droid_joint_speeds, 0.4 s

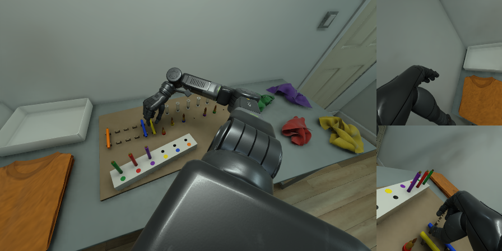R joints 10 69 -5 92 126 -78 -76, 380 -361 906, 4 36 -93, 24 90 36, 13, tips 15 27 124, 15 67 126, 6 43 74, -10 41 66, -22 39 60. L joints 122 17 -52 59 63 -115 33, 523 152 1373, 0 0 -100, -100 0 0, 96, tips 15 12 123, 21 -106 124, 4 -106 125, -13 -107 122, -28 -104 102. Torso joints 282. Base. Head -61 48. Camera 54 -71 1369, 29 -58 -76, -87 -49 4

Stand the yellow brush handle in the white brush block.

[0.60, -0.21, -0.44, -0.52, -0.25, -0.20, 0.58, 0.87, 0.000, 0.000, 0.000, 0.000, 0.000, 0.000, 0.000, 0.000, 0.000, 0.000, 0.000, 0.000, 0.000, 0.000, 0.000, 0.00, 0.00, 0.00, 0.00, 0.00, 0.00, 0.00, 0.00, 0.000, 0.000, 0.000, 0.000, 0.000, 0.000, 0.000, 0.000, 0.000, 0.000, 0.000, 0.000, 0.000, 0.000, 0.000, 0.000, 0.000, 0.000, 0.000, 0.00, 0.00]
